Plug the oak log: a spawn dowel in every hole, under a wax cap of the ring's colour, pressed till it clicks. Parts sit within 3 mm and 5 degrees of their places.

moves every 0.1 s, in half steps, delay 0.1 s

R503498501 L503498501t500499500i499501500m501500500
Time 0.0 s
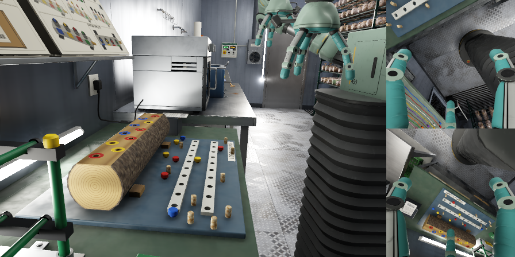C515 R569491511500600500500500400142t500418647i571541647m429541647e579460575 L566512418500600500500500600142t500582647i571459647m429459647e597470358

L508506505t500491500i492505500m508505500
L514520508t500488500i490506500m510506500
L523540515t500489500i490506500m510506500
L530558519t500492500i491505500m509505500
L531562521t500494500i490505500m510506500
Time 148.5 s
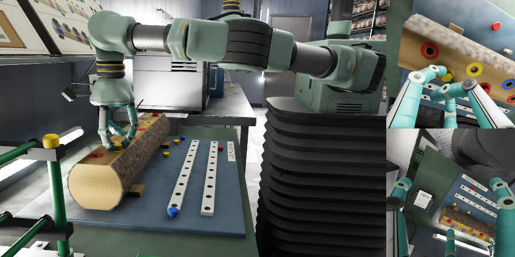C515 R530501522500600500491500400142t500418647i571541647m429541647e545470584 L453553405500600500425500566025t500474611i516492648m485490648e522498388

Lt500501499i504498499m496498499
hold
hold
Li505497500m495497500
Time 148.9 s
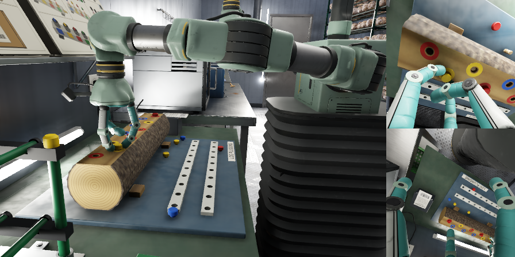C515 R530501522500600500491500400142t500418647i571541647m429541647e545470584 L453553405500600500425500566029t500475610i519490647m482489647e522498388

Lt500500501i503498500m497498500
Lm498499500
Li500499500
Lt500500499
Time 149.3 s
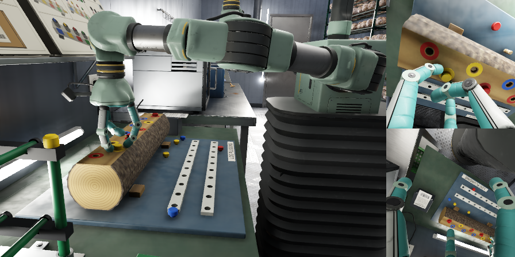C515 R530501522500600500491500400142t500418647i571541647m429541647e545470584 L453553405500600500425500566034t500475611i521488647m479487647e522498388

hold
hold
Lt500500501
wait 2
L504484500500502500500
L506474499500504500500t500500499
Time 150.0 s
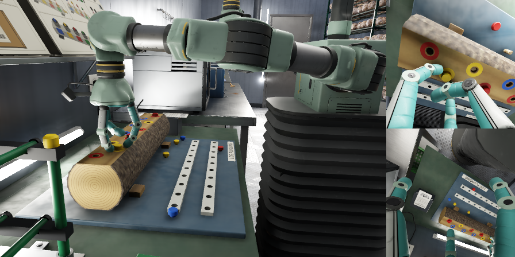C515 R530501522500600500491500400142t500418647i571541647m429541647e545470584 L453553405500600500425500566034t500475611i521488647m479487647e522498388

L517472493500514500500
L528480484498524501500
L547492470498538501500t500500501
L559500458498546501500t500500501e541508432
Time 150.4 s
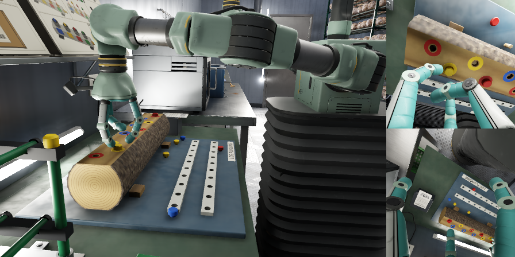C515 R530501522500600500491500400142t500418647i571541647m429541647e545470584 L455550404500600500431500572034t500475610i521488647m479487647e523496386

L574512449500552500500
L580524443500556500500
L589538438501562497500t500500499
L589550435501564497500
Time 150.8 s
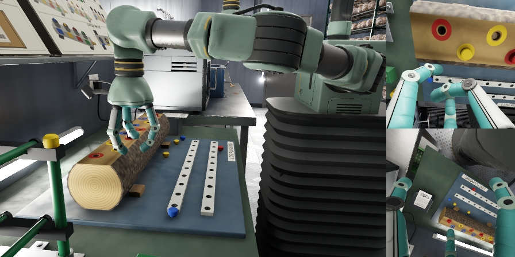C515 R530501522500600500491500400142t500418647i571541647m429541647e545470584 L467552396499600499454500589034t500475611i521488647m479487647e532498373

L589560435501564497500
L585564440502560499500t500500501
L576558448502554499500t500500501
L565550457500546500500
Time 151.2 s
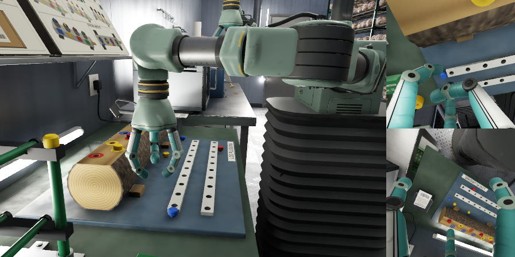C515 R530501522500600500491500400142t500418647i571541647m429541647e545470584 L480562385500600500488500599034t500475611i521488647m479487647e544502360

L551538468500536500500
L540528477500526500500t500500499
L524516486500516500500
hold
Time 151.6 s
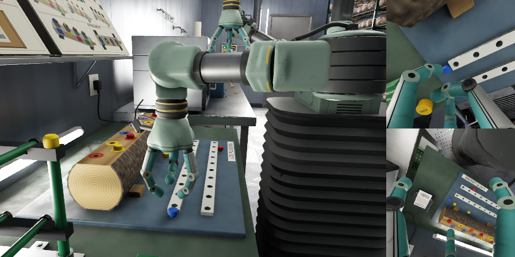C515 R530501522500600500491500400142t500418647i571541647m429541647e545470584 L489569379500600500509500600034t500475611i521488647m479487647e554506352

Lt500500501
Lt500500501
hold
hold
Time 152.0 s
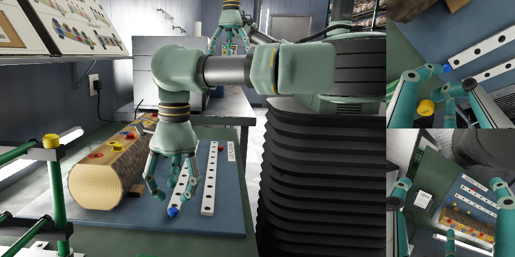C515 R530501522500600500491500400142t500418647i571541647m429541647e545470584 L489570379500600500510500599034t500475611i521488647m479487647e554506352

L502510503t500500499
L502522503
L503534505
L502534503t500500501
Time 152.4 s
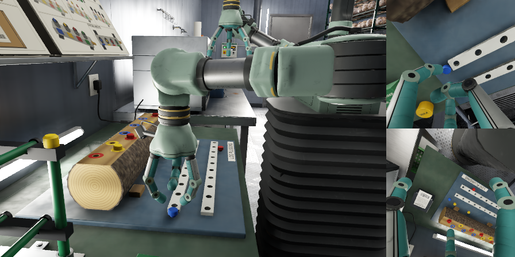C515 R530501522500600500491500400142t500418647i571541647m429541647e545470584 L489572379500600500510500600034t500475610i521488647m479487647e554507352

L504530502t500500501
L501520502
L503510501
Lt500500499
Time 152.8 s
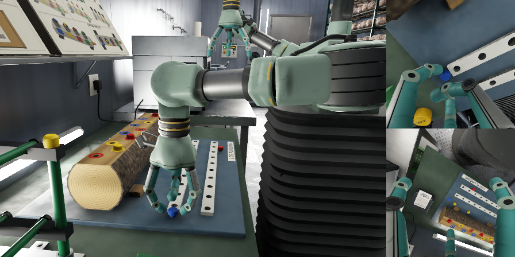C515 R530501522500600500491500400142t500418647i571541647m429541647e545470584 L489577379500600500510500600034t500475611i521488647m479487647e554509352

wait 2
Lt500500501
Lt500500501
Li496502501m503503501
hold
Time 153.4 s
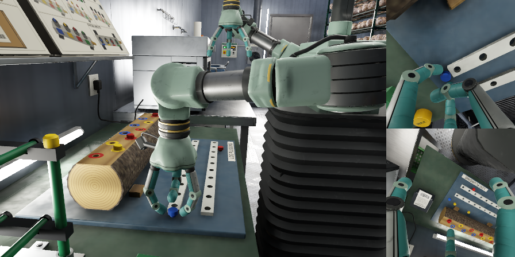C515 R530501522500600500491500400142t500418647i571541647m429541647e545470584 L489577379500600500510500600034t500474611i521488647m479487647e554509352

Lt500500499m504503501
Li495503499m505503499
Li495503499m505503499
hold
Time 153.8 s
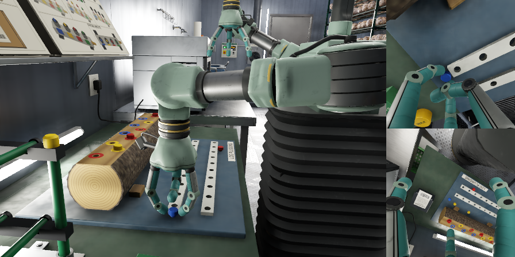C515 R530501522500600500491500400142t500418647i571541647m429541647e545470584 L489577379500600500510500600027t500474611i517491647m483491648e554509352

Lt500500501i494502499m507503498
Li493502498m508503497
Li492501497m509503496
Lt500500499i490501496m510502496
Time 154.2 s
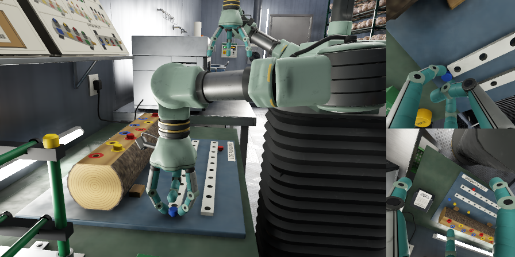C515 R530501522500600500491500400142t500418647i571541647m429541647e545470584 L489577379500600500510500600025t500474611i516492648m484492648e554509352

L502498503m510501496
Li489500496
hold
hold
